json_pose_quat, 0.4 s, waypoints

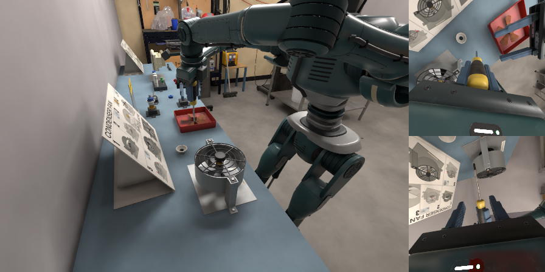R 456 -210 223, 18 91 -36, -98 19 -1, 55. L 468 -125 261, -6 -26 -96, -72 -65 22, 29. Base. Camera 623 483 508, -26 -79 -56, -95 31 0
{"right": {"position": [0.456, -0.210, 0.223], "rotation": [0.439, -0.528, 0.634, 0.355], "gripper": 0.055}, "left": {"position": [0.468, -0.125, 0.261], "rotation": [0.131, 0.909, -0.395, 0.026], "gripper": 0.029}, "base": [0.000, 0.000, 0.000]}

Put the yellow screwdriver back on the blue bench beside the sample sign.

{"right": {"position": [0.456, -0.202, 0.221], "rotation": [0.442, -0.526, 0.633, 0.358]}, "left": {"position": [0.470, -0.132, 0.223], "rotation": [0.171, 0.980, -0.103, -0.010], "gripper": 0.000}, "base": [0.000, 0.000, 0.001]}
